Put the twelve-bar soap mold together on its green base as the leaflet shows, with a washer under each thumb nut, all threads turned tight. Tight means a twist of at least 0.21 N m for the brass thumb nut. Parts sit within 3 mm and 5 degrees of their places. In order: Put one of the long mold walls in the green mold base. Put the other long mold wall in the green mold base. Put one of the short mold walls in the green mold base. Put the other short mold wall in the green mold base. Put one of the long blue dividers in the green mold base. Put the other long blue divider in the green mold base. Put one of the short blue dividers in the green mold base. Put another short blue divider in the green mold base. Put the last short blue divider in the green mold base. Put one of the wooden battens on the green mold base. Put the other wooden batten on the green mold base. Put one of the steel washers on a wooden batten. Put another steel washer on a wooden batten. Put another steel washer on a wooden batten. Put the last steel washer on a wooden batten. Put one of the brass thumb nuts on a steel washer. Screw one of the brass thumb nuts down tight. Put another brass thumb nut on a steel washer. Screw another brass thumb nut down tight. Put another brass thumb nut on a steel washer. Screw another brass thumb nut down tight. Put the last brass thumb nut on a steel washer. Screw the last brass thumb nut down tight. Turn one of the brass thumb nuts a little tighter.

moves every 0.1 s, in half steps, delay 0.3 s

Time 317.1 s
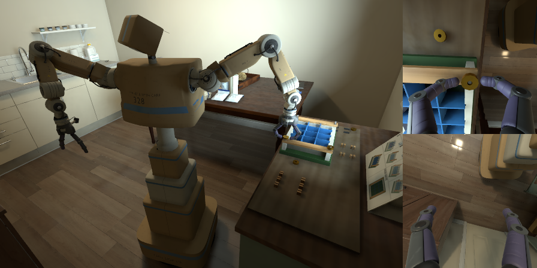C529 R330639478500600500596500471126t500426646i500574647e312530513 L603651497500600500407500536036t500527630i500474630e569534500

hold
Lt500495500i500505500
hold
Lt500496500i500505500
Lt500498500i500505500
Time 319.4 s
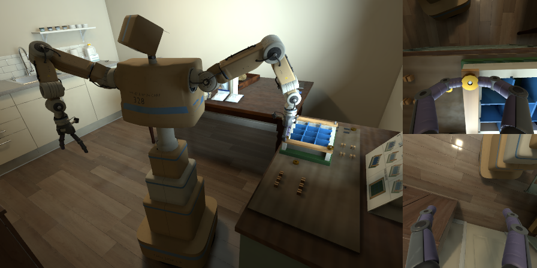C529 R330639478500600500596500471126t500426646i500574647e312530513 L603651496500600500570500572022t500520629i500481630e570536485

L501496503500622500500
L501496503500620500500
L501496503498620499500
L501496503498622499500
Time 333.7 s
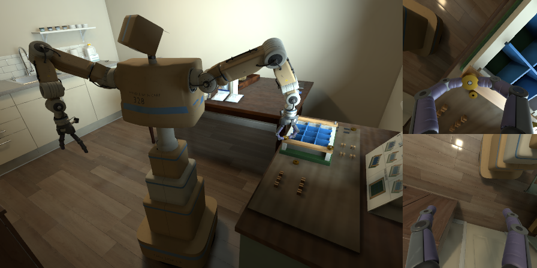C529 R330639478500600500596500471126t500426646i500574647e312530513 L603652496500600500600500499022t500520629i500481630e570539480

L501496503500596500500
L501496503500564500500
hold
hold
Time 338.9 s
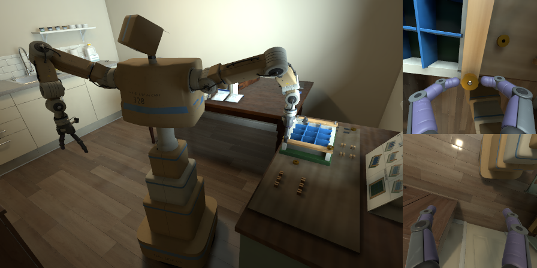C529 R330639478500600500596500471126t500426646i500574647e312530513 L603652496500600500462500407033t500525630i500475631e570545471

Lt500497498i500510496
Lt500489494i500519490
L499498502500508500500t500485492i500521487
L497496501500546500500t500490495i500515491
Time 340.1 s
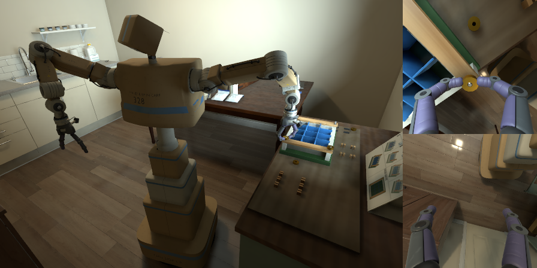C529 R330639478500600500596500471126t500426646i500574647e312530513 L603652495500600500406500466021t500519629i500482630e569548468

Lt500488494i500519490
Lt500496498i500507497
Lt500501500i500499500
Lt500503500i500498500
Lt500505500i500496500
Lt500508501i500493500
Lt500507501i500492500
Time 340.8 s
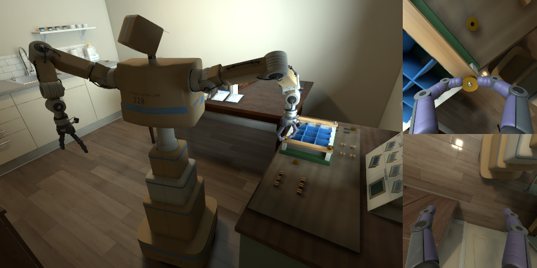C529 R330639478500600500596500471126t500426646i500574647e312530514 L603652496500600500406500467024t500521629i500480630e569548469

Lt500503500i500495500
Li500499500
L499496502t500499500
hold
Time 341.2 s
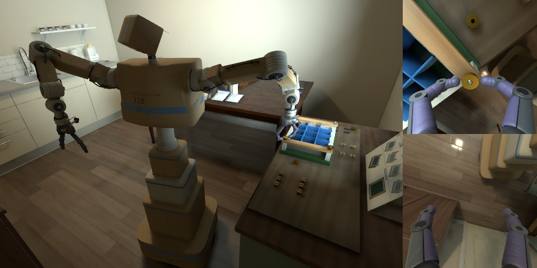C529 R330639478500600500596500471126t500426646i500574647e312530513 L603652497500600500406500466040t500529630i500472630e569548469

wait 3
L499492502
L499474502
L499456502500494500500
L501446496500462500500
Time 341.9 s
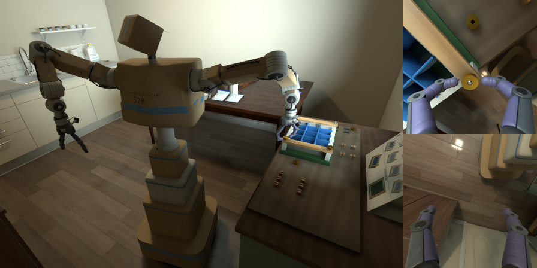C529 R330639478500600500596500471126t500426646i500574647e312530513 L603651496500600500406500466039t500528630i500472630e569548469

L501450488499428502500
L503470485499406502500e488474499
L506494485500396500500
L505506482500394500500
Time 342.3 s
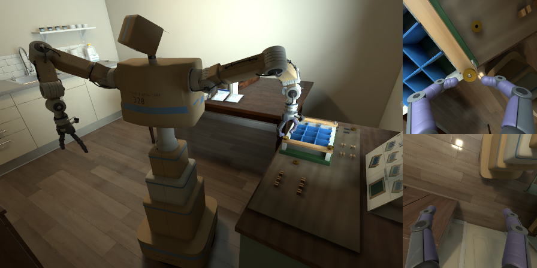C529 R330639478500600500596500471126t500426646i500574647e312530513 L603642495500600500418500443039t500528630i500472630e566541468

L505506482498394499500
L504506483500394500500
L502506482500392500500
L504506481500392500500
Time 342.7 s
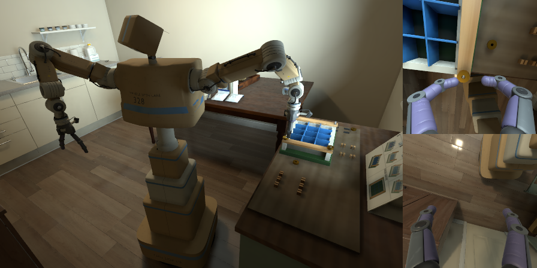C529 R330639478500600500596500471126t500426646i500574647e312530513 L604642491500600500481500402039t500528630i500472630e566538469

L505506482500394500500
L505506482500392500500
L504506483501394498500
L502506482501394498500
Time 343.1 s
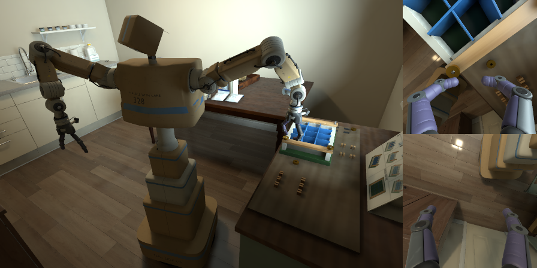C529 R330639478500600500596500471126t500426646i500574647e312530513 L605644486500600500555500417039t500528630i500472630e566535473

L502506482500394500500e504498512
L504506483498392499500e505500513
L504506483500394500500
L505506482500392500500
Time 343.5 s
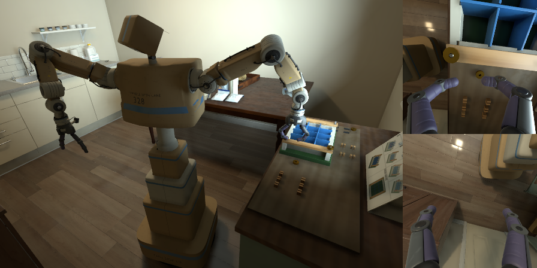C529 R330639478500600500596500471126t500426646i500574647e312530513 L606646482500600500598500481039t500528630i500472630e566534476

L505506482500394500500
L502506482498394499500
L502506482498394499500
L504502483500394500500
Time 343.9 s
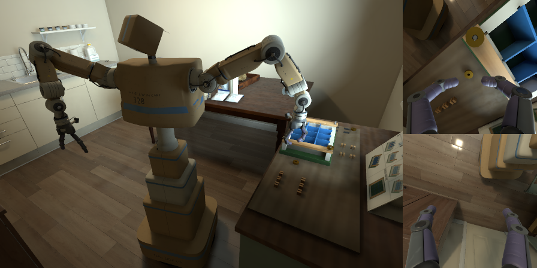C529 R330639478500600500596500471126t500426646i500574647e312530513 L607648478500600500583500555039t500528630i500472630e568535480

L504502483500392500500
L504514481500392500500
L505530482500394500500
L503548485500412500500
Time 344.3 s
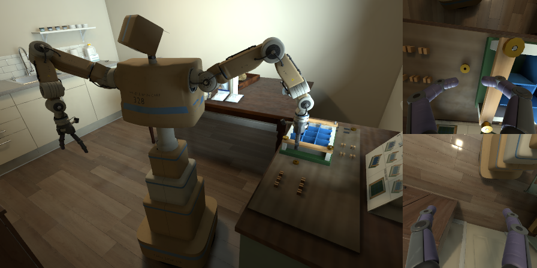C529 R330639478500600500596500471126t500426646i500574647e312530513 L608650474500600500521500598039t500528630i500472630e570536485

L502556489500434500500
L501540496500464500500
hold
L498498503499498497500
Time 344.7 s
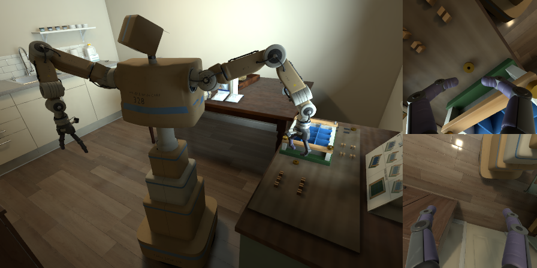C529 R330639478500600500596500471126t500426646i500574647e312530513 L609659470500600500458500591039t500528630i500472630e574545486

hold
hold
L501510503
L499524504
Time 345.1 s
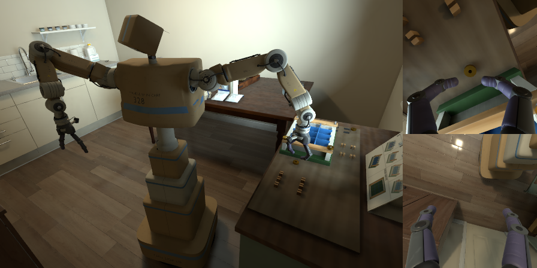C529 R330639478500600500596500471126t500426646i500574647e312530513 L609661470501600500453500588039t500528630i500472630e574547486

L499528504
L499526502
L499526502500502500500
L499526502
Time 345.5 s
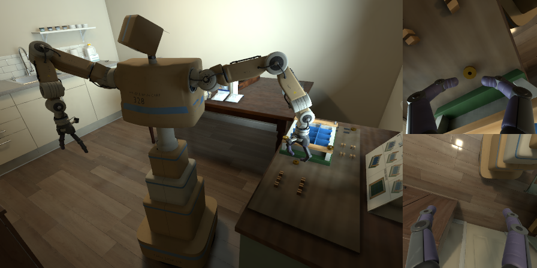C529 R330639478500600500596500471126t500426646i500574647e312530513 L609666470500600500453500588039t500528630i500472630e575550485

L499522502
L499518502
hold
hold
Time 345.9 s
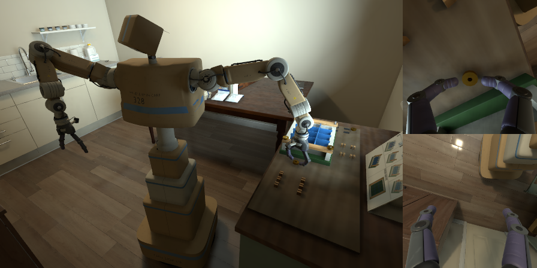C529 R330639478500600500596500471126t500426646i500574647e312530513 L609672470500600500454500589039t500528630i500472630e575555483

hold
Lt500495500i500505500
hold
Lt500496500i500505500
Lt500497500i500505500
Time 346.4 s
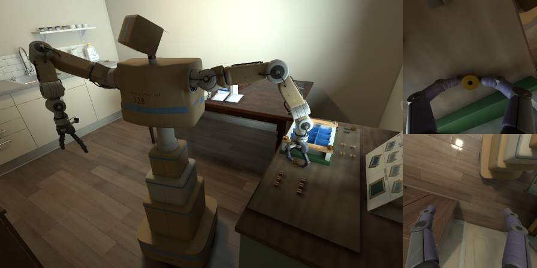C529 R330639478500600500596500471126t500426646i500574647e312530513 L609673470500600500454500589039t500528630i500473630e576557483

Li500505500
Lt500498500i500505501
Lt500501500i500501500
Lt500497497i500507496
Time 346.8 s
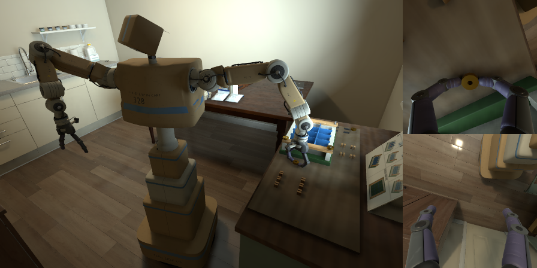C529 R330639478500600500596500471126t500426646i500574647e312530513 L610673470500600500454500589027t500523630i500479630e576557483

Lt500491495i500514492
Lt500488493i500518489
L498494503i500517491
L498478503t500487494i500518491
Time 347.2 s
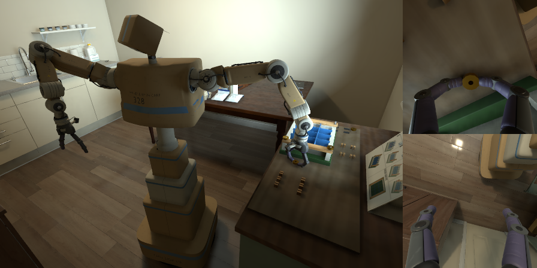C529 R330639478500600500596500471126t500426646i500574647e312530513 L610673470500600500454500589023t500522629i500482629e576557483

L499456502
L499432502t500488495
L499414502e485434511
L501406503e479430510
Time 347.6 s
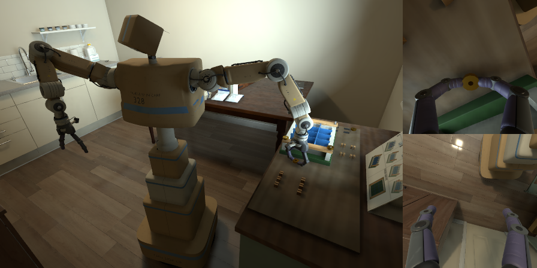C529 R330639478500600500596500471126t500426646i500574647e312530513 L609669470500600500454500589021t500521629i500482629e575553484

L499410502
L499444502
L499478502
hold
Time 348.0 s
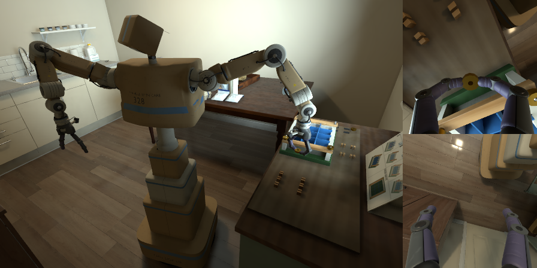C529 R330639478500600500596500471126t500426646i500574647e312530513 L609651470501600500454500589021t500521629i500482629e571539487

hold
hold
hold
B498501500
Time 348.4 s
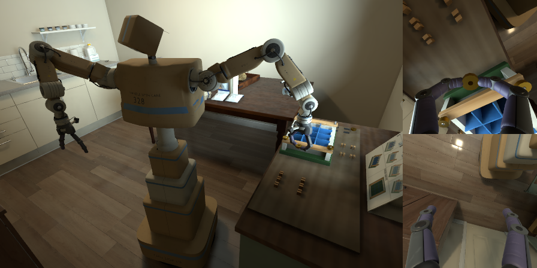C529 R330639478500600500596500471126t500426646i500574647e312530513 L609649470500600500454500589021t500521629i500482629e571537487

B492504500
B483509500
L503498507 B474515500
B465519500
B458523500
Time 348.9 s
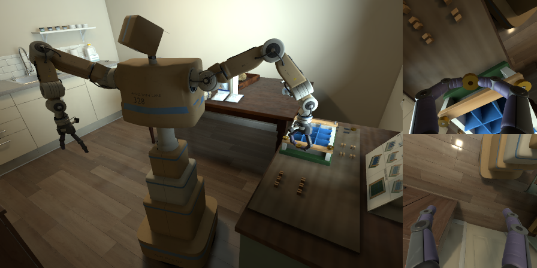C529 R331639479500600500596500471126t500426646i500574647e315530516 L611649472500600500454500589021t500521629i500482629e573537490

B452526500
B448528500
B444530500
B442532500
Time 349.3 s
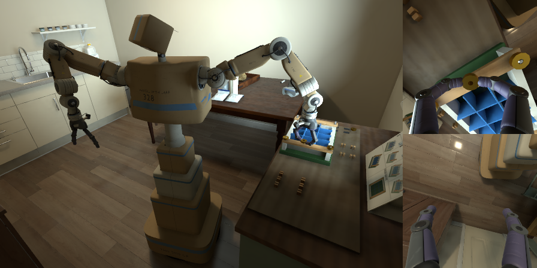C529 R344639493500600500596500471126t500426646i500574647e328530530 L624649485500600500454500589021t500521629i500482629e587537504

B442532500
B445530500
B447529501
B452526501
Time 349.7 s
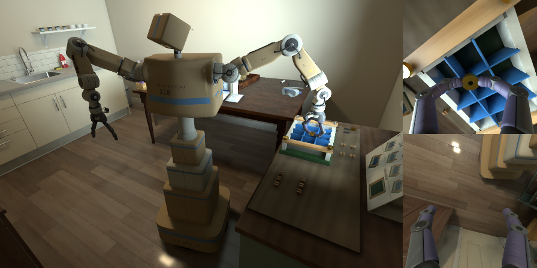C529 R363639512500600500596500471126t500426646i500574647e348530549 L643649504500600500454500589021t500521629i500482629e606537523

B458523500
B465519500
B473515500
B481511500
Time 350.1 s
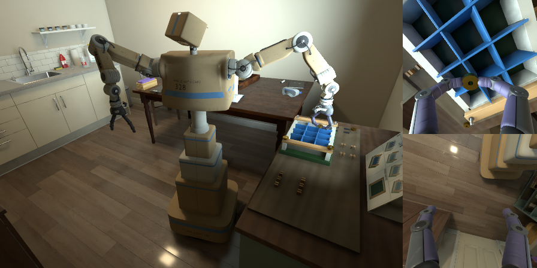C529 R381639529500600500596500471126t500426646i500574647e365530565 L661649521500600500454500589021t500521629i500482629e623537540

B491505500
hold
hold
hold
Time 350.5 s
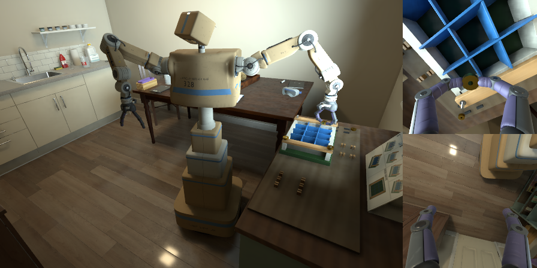C529 R390639537500600500596500471126t500426646i500574647e372530572 L669649530500600500454500589021t500521629i500482629e630537546

hold
hold
hold
hold
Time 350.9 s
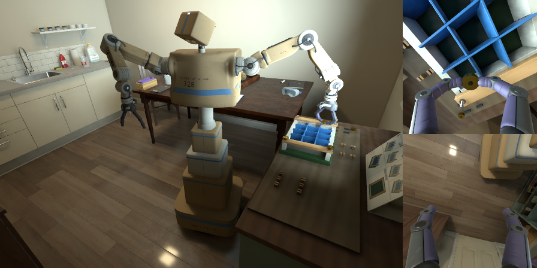C529 R389639536500600500596500471126t500426646i500574647e372530572 L669649529500600500454500589021t500521629i500482629e630537546

L485490519500484500500
L470484537500468500500
L456476554500454500500
L446472565500442500500
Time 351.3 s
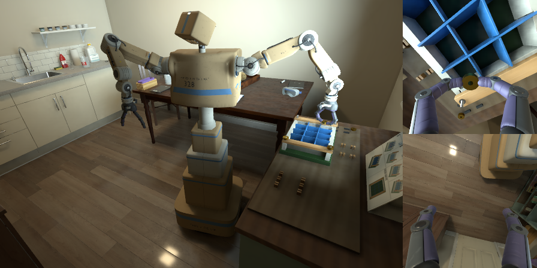C529 R389639537500600500596500471126t500426646i500574647e371530572 L669649529500600500453500588021t500521629i500482629e630536547

L444470568500438500500
L444472568500438500500
L444478568499438502500
L444488568499438502500
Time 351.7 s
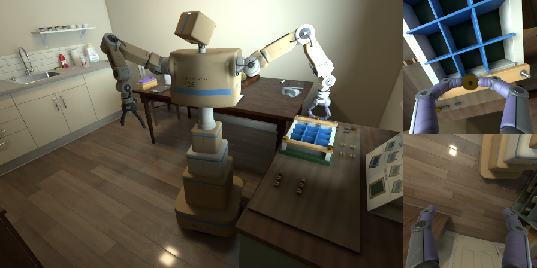C529 R389639537500600500596500471126t500426646i500574647e371530572 L659644541501600500424500566021t500521629i500482629e625528559

L448512562499442502500
L454530553502450501500e500512532
L472530534502470501500e507514514
L491514513
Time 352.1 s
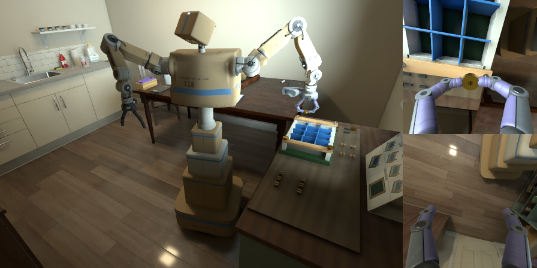C529 R389639537500600500596500471126t500426646i500574647e372530572 L648641555501600500403501526021t500521629i500482629e620523571

L499504502
hold
hold
L501498503
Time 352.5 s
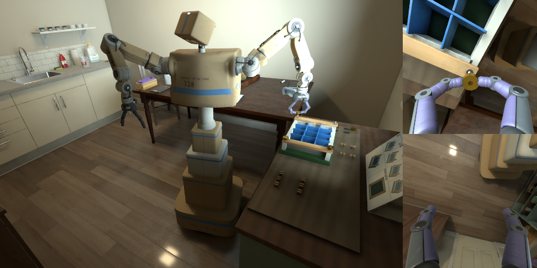C529 R389639537500600500596500471126t500426646i500574647e372530572 L643647561500600500400500507021t500521629i500482629e621526573

hold
L501502503
L502504501
L502502501
hold
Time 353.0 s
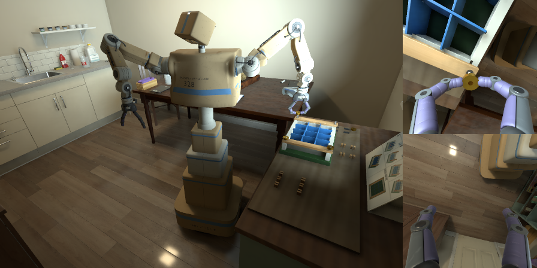C529 R389639537500600500596500471126t500426646i500574647e372530572 L643647561500600500400500508021t500521629i500482629e622526573

L499498502
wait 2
L499500502
L501502503
L501508503
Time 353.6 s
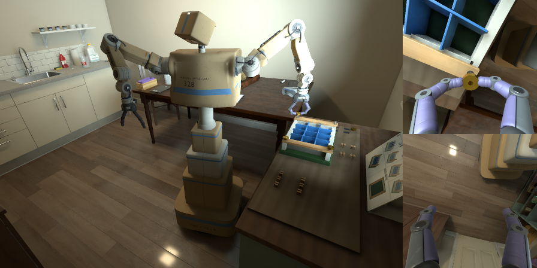C529 R389639537500600500596500471126t500426646i500574647e372530572 L643648561500600500400500508021t500521629i500482629e622527573

L499510502
L499506502
hold
hold
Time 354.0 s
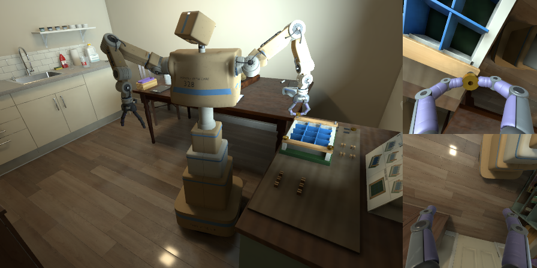C529 R389639537500600500596500471126t500426646i500574647e372530572 L643650561500600500400500508021t500521629i500482629e623528573

L499502502
L499506502500508500500
L499506502500546500500
L499502502500590500500
L499500502500614500500
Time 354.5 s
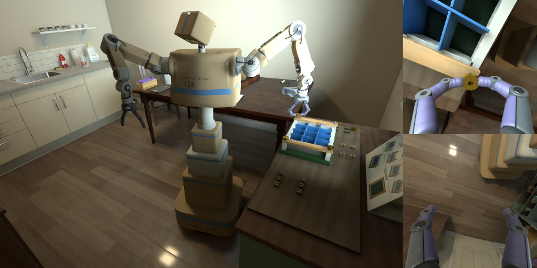C529 R389639537500600500596500471126t500426646i500574647e372530572 L643651561500600500400500508021t500521629i500482629e624529573

L499500502499618502500
L499502502499618502500
L499502502500618500500
L497500501500618500500
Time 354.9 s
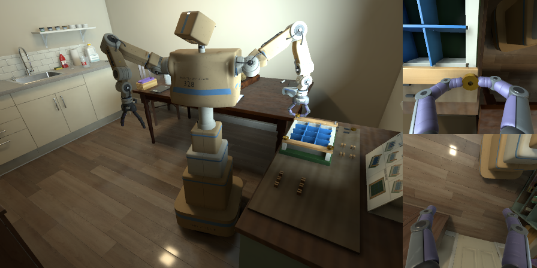C529 R389639537500600500596500471126t500426646i500574647e372530572 L643651560501600500425500566021t500520629i500482629e624528569

L497500501500618500500
L498502503500618500500
L498502503500616500500
L498500503500616500500
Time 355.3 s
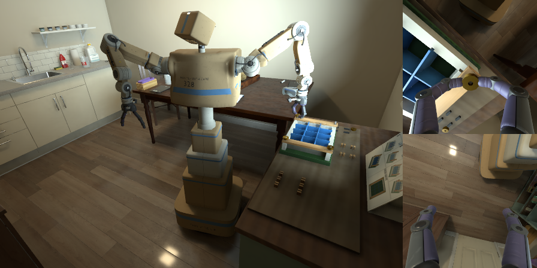C529 R389639537500600500596500471126t500426646i500574647e372530572 L643651560500600500500500600021t500521629i500483629e625527564

L498500503499618502500
L498502503499620502500
L498502503500618500500
L498500503498620499500
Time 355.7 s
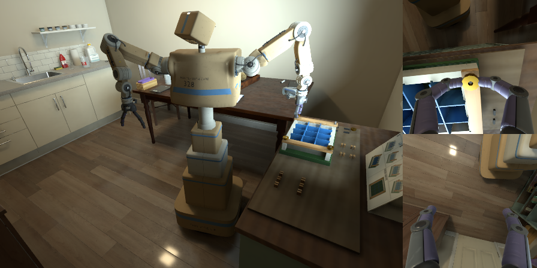C529 R389639537500600500596500471126t500426646i500574647e371530572 L643651560500600500575500566021t500520629i500482629e625527559

L498500503500618500500
L499502504500620500500
L499502504500618500500
L499500504500620500500
